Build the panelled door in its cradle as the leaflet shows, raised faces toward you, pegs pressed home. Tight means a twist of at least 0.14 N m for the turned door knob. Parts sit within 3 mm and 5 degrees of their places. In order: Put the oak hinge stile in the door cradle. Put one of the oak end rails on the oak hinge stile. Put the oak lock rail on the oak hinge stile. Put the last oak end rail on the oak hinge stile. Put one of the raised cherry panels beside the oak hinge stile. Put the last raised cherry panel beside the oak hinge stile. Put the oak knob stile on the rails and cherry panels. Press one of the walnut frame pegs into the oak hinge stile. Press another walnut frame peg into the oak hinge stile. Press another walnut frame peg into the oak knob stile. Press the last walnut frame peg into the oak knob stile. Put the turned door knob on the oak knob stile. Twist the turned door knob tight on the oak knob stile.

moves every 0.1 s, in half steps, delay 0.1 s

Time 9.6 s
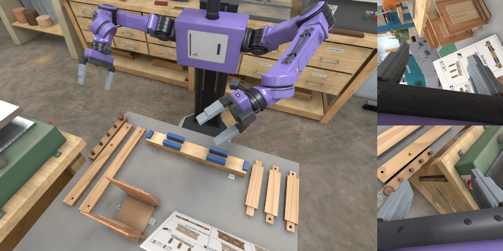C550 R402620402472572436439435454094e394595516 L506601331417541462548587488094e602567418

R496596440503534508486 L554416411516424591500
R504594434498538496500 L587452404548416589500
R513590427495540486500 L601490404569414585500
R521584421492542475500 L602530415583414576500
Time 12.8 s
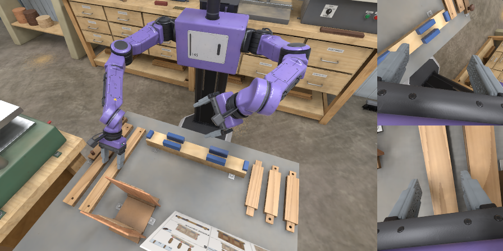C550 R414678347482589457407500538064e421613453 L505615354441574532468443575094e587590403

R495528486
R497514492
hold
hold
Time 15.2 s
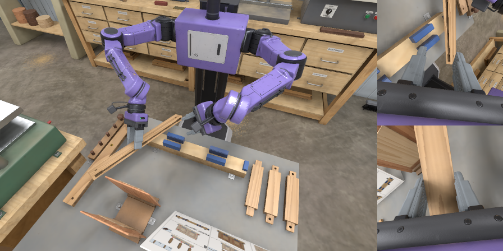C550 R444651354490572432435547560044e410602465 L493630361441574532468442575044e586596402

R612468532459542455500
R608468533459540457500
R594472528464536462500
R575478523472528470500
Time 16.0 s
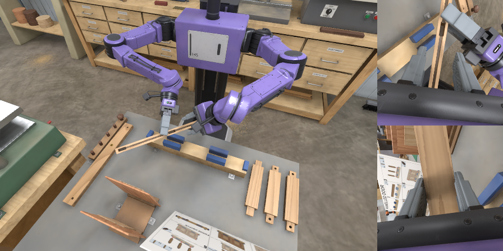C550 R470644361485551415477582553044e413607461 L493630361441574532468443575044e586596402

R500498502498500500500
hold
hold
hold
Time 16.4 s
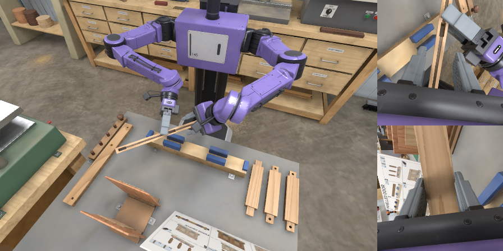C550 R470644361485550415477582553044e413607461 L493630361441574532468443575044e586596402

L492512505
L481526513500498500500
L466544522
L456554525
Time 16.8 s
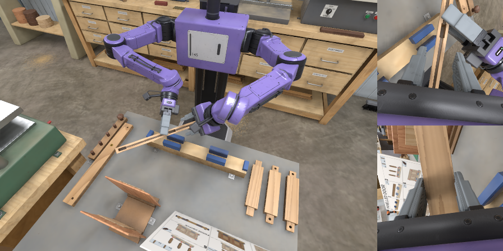C550 R470644362485550415477582553044e413607461 L491633362441574531468443575044e586597401

L454556525
L460550521
L471534516
L483520511
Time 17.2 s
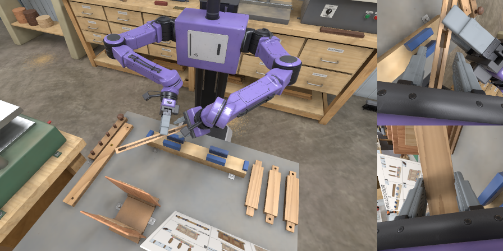C550 R470644361485550415477582553044e413607461 L485641366441574531468442575044e584601401

L492508505
hold
hold
hold
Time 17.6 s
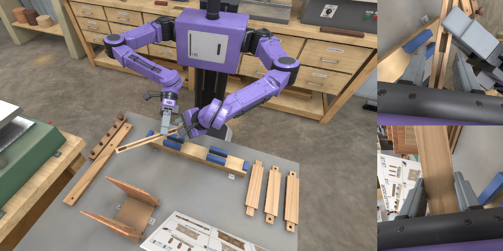C550 R470644361485550415477582553044e413607461 L483643367441574531468442575044e582602400

L502500500500500500460
L502500500500500500460
L502500500500500500467
hold
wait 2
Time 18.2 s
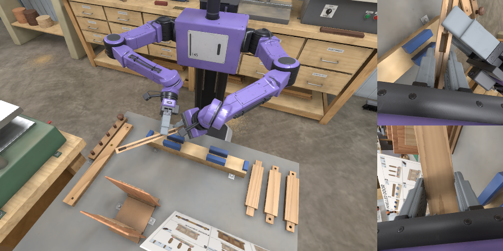C550 R470644361485550415477582553044e413607461 L483643367441574531468442575020e583602400

R500500500500500500521
hold
hold
hold
R501494510
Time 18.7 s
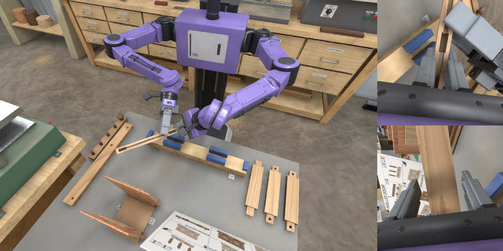C550 R470644361485550415477582553065e413607461 L483643367441574531467443575020e582602400

R504486526
R505472550
R501460576500498500500
R482456591500490498528
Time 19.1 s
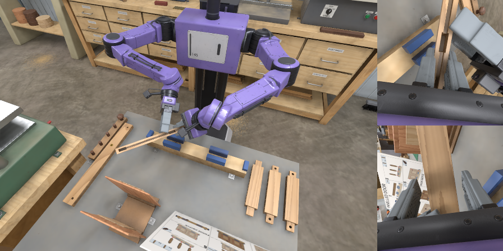C550 R470643365485550415477582553065e412606462 L483643366441574531467443575020e582602400

R449466597498478496500
R415480597496466494500 L502500502496504502500
R387494595496458494500 L508502501490510501500
R376500592496454494500 L520508497482520501500
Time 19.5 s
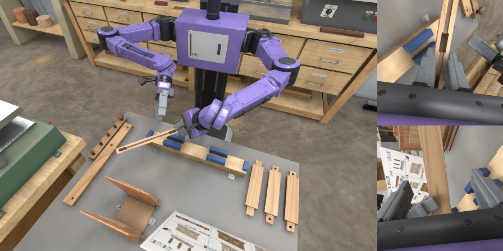C550 R465637379494550414474583550093e401605478 L484643366441574531468443575020e583602400

R378502590494454494500 L534510494476530498500
R386500583495456492500 L543514493470538498500
R403498570495462492500 L549518491466542500500
R422494551494472494500 L551520491462546499500
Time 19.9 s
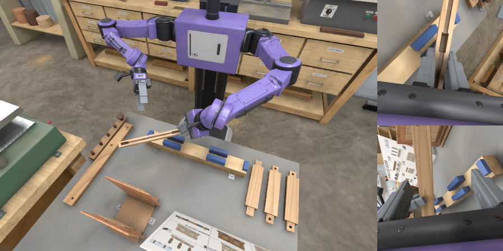C550 R445638394518549414465584541093e392609513 L488645366445578530479452585020e584601401

R452494529494484496500 L551522489462546499500
R477496513 L553520487460548499500
L553520487460548499500
L553520487460548499500
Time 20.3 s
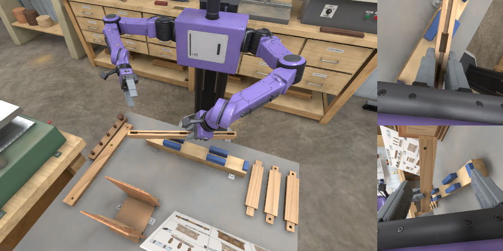C550 R436637401529546416463586534093e394611527 L496649364453584526503472596020e588600401

L549520489462546499500
L543524491468540500500
L533530492476530498500
L520536495484520499500
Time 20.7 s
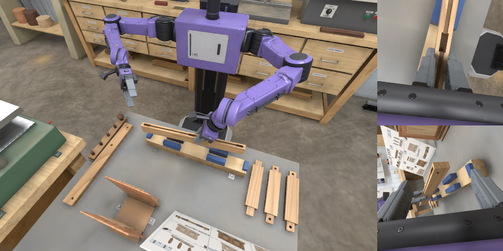C550 R435637401530545416463587534093e394611527 L504652362459589519529493595020e594599402

L512536497
L504530498
L502518500
hold
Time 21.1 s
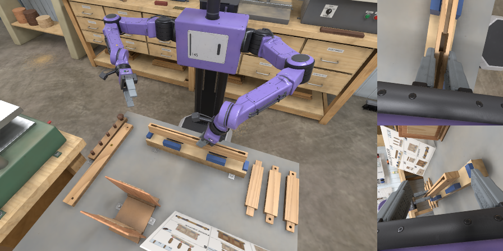C550 R435637401530545416463586534093e394611527 L506659361462591516538500593020e595601402

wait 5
L500496500
hold
hold
hold
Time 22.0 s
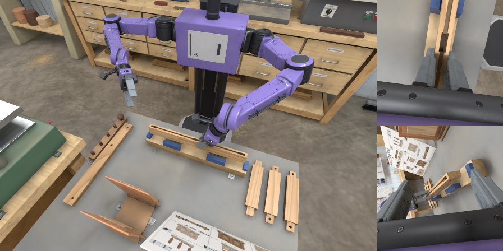C550 R435637401530545416463586534093e394611527 L506659361461591516537500593020e595601402

L500498502500500502500
L500502502502502504500
L500508502502502506500
L500516500
L500524500502500504500
L500530500
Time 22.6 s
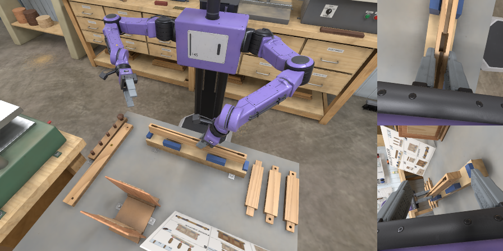C550 R435637401530545416463586534093e394611527 L506660362460590517538500592020e596602402

L502526500
L504520498
L504514500498500498500
L504512500
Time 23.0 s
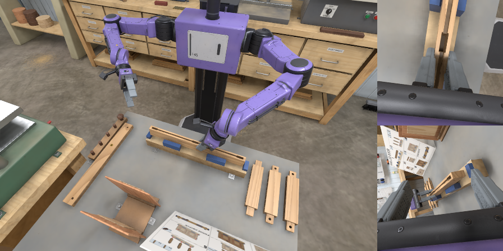C550 R435637400530545416463586534093e394611527 L506665361459589517538500593020e596604402

L502512500498500496500
L500514500
L500512500
L498510502
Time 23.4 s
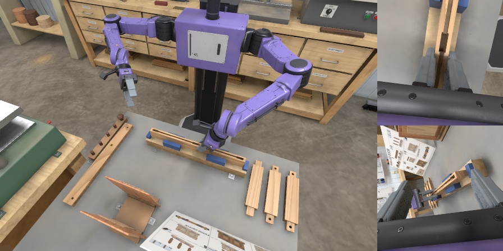C550 R435637401530545416463587534093e394611527 L507667361461590516538500593020e595605401

hold
hold
hold
L500500502500500500500
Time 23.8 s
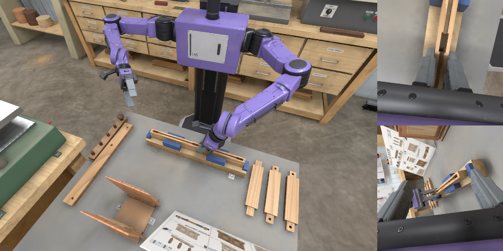C550 R435637401530545416463586534093e394611527 L506668361461591516538500593020e595605401

hold
L500500500500500500524
hold
hold
hold
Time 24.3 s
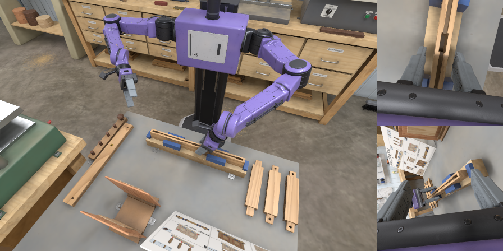C550 R435637401530545416463586534093e394611527 L506668362461591516538500593044e595605401

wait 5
L500502500
hold
hold
L510478497
L523454491500498500500
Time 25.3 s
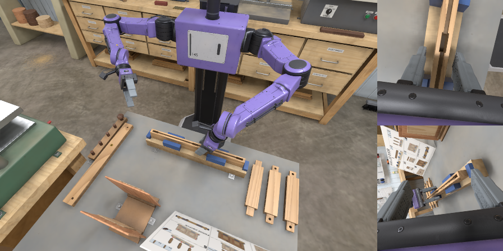C550 R435637401530545416463586534093e394611527 L506669361461591516538500593044e595605401

L549432479500486500500
L576426467500470500500
L607444451500444500500
L628470440500422500500
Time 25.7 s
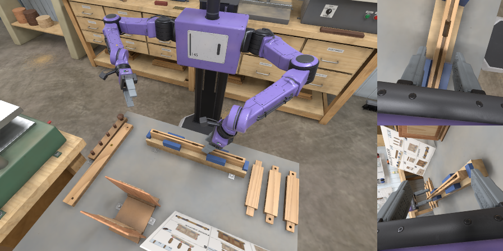C550 R435637401530545416463587534093e394611527 L517657357459591510525500597044e604600404

L645490433500404500500
R500500500 L651498432500398500500
L653500432500396500500
L653502432500396500500
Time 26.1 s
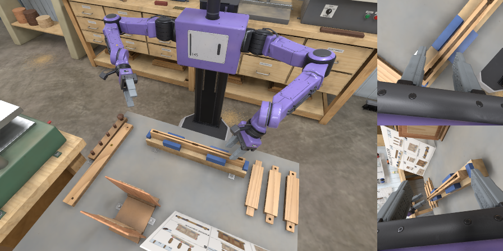C550 R435637401530545416463587534093e394611527 L537656347459591490478500597044e618600410

L655502432500396500500
L653508432500398500516
L643528431500406500500
L627552434500418500500
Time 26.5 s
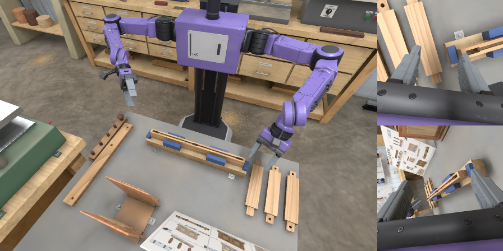C550 R435637401530545416463587534093e394611527 L565658334472590468424500565060e630601419

L600564445500438498500
L571560457500456498500
L540542475500474498500
hold
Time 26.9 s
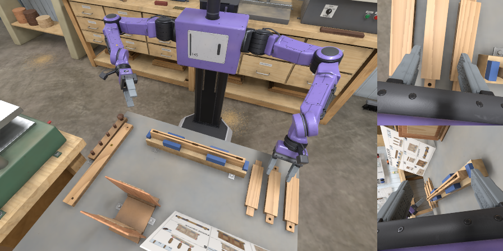C550 R435637401530545416463586534093e394611527 L578666327482591462409500541060e631603419

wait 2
L500500500
hold
L498508496
L497520490
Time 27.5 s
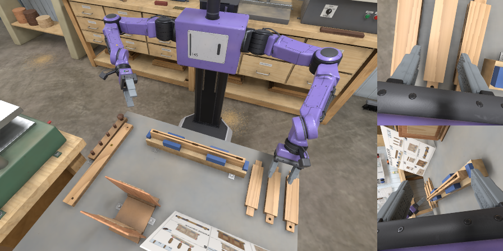C550 R435637401530545416463586534093e394611527 L579668326484591461407500537060e630604419

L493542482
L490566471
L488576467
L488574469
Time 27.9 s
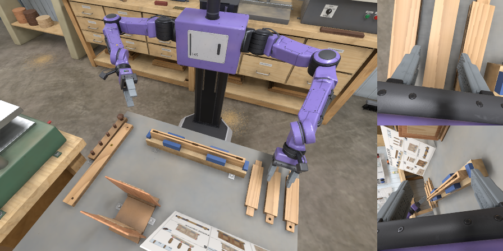C550 R435637401530545416463586534093e394611527 L578673324484591461407500538060e627605416

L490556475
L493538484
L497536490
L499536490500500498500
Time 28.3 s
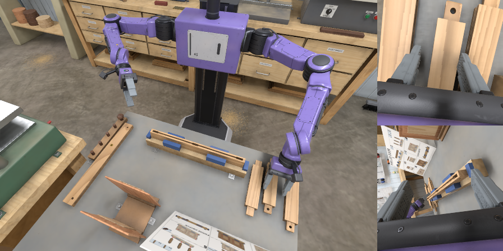C550 R435637402530545416463587533093e394611527 L576681320483590461407499538060e622609412

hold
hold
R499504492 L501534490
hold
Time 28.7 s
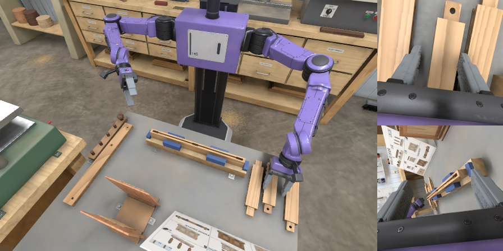C550 R435637402530545416463587533093e394611527 L576681320482590461408498538060e622609412

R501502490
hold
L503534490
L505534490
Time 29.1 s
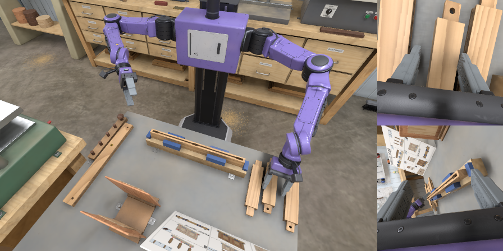C550 R435637402530545416463587533093e394611527 L576681320481590461408498538060e622609412

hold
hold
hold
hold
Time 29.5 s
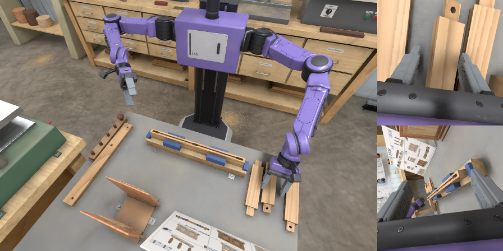C550 R435637402529545416463587533093e394611527 L575681320481590461408497539061e622609412

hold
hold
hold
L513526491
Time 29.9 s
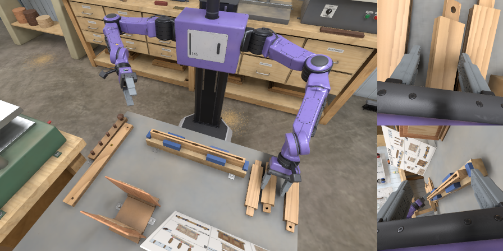C550 R435637402530545416463587533093e394611527 L575681320481590461408497539062e622609412

L513522493
L514512499
L514502505
L513490511
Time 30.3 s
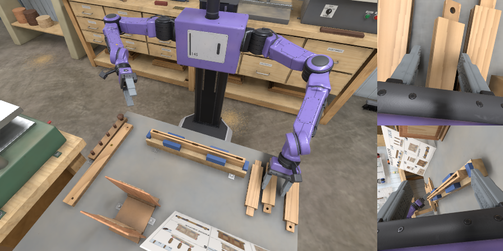C550 R435637401530545416463587533093e394611527 L575681320481590461408497538060e623609412

L511476517e521494515
L513456523
R500500502 L510440525
L510442525
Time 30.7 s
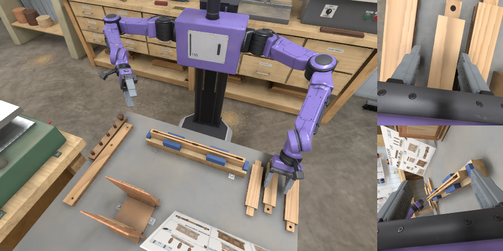C550 R435637400530545416463586534093e394611527 L577678322484591461407500538060e626608415

L507452520
L505472512
hold
hold
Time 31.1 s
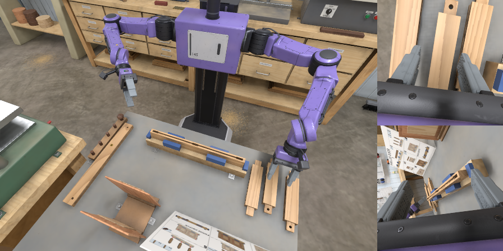C550 R435637401530545416463587534093e394611527 L579669325484590460407500538060e630605418

hold
L499508512500500500492
L497518522
L496536530
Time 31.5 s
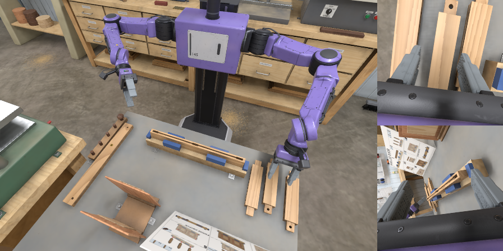C550 R435637401530545416463586534093e394610527 L579669326484591461407500538059e630605418

L494550528
L493558514500498500500
L492558495
L491550485
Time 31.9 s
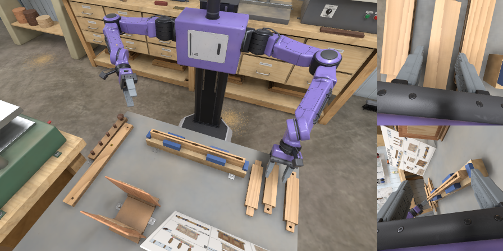C550 R435637401530545416463586534093e394610527 L578677330484591461407500537052e631607419

L493540484
L495530488
L497520492
L498512496
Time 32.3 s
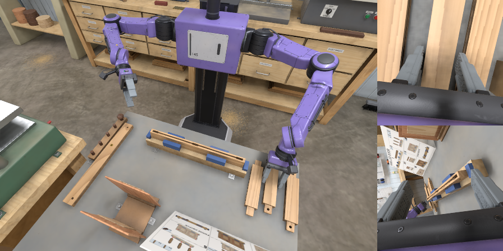C550 R435637401530545416463586534093e394610527 L577683327485591461407500537052e629609417

hold
hold
hold
L500500500500500500460
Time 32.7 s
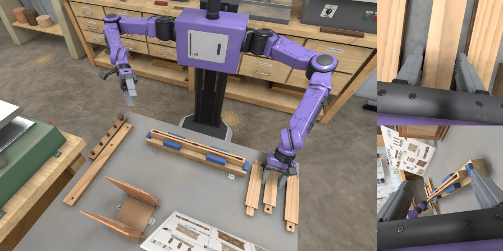C550 R435637401530545416463586534093e394610527 L577685327484591460407500537052e628609416

L500500500500500500460
L500500500500500500490
L500500500500500500490
L500496500500502500490
L502480502498506496500
L502456504497510490500
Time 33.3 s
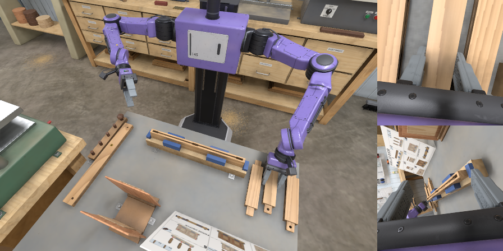C550 R435637401530545416463586534093e394611527 L577685327484591460407500537045e628609416

L501420508493518482500
L495390514490528473500
L479372519484540463500
L458364525481550455500
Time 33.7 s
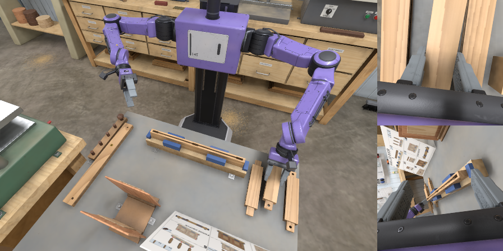C550 R435637401530545416463586534093e394610527 L577675328488590459411509545045e630605418

L436364530480558447500
L420364533478562440500
L407370536476566436500
L399380539474566436500
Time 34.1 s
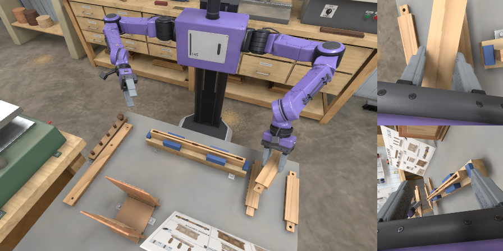C550 R435637401530545416463586534093e394610527 L569653332499587451434536566045e628596418

L391400543474568436500e443432484
L383420548474568436500
L370446554474568436500
L360464559474568436500
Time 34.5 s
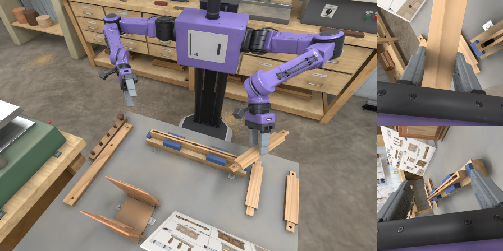C550 R435637401529545416463586534093e394611527 L552636339507578437480563575045e620585416

L351478564474568436500
L347484566474568436500
L345488568476568436500
L345490568476568436500
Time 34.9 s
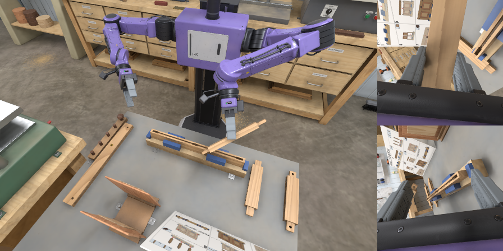C550 R435637401529545416463586534093e394611527 L529631349506565424532571563045e603574413

L345490570476568438500e373462510
L343490570476570438500e377470516
L343492570476570438500e378478522
L341492572474570436500e380482530
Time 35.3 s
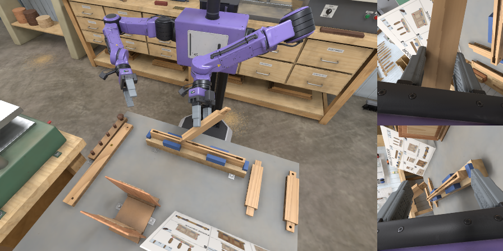C550 R435637401529545416463586534093e394611527 L503629360496553415574558533045e582567415

L343492572474568436500
L343492572474568438500
L351496568476566442500
L366502563479560449500
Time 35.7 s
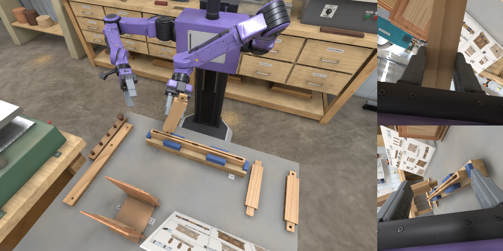C550 R435637401529545416463586534093e394611527 L478628371481545413596528493045e563564420

L401514548485544461500
L436526532490528475500
L469530514495514488500
L488528505
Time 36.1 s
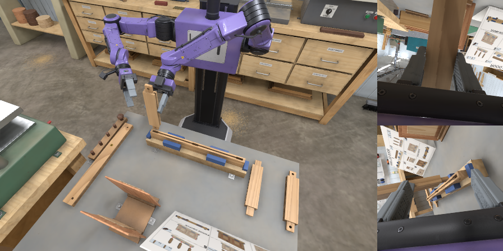C550 R435637401529545416463586534093e394611527 L459630380467542415594502465045e550565425

hold
L500508500
hold
hold
